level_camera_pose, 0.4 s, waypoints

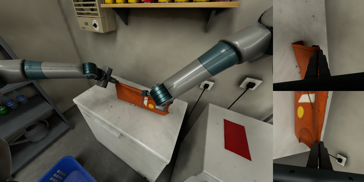R 183 431 431, 35 70 62, 34 -71 62, 4. L -152 432 616, 34 71 62, 33 -71 62, 3. Base. Head 9 40. Camera 631, 0 65 76, 100 0 0
R546608358535570562534429562004 L462608404534571562533429562003 B500500500 E500500

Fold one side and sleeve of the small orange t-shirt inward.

R541619348535570562534429562002 L457619394535571562533429562002
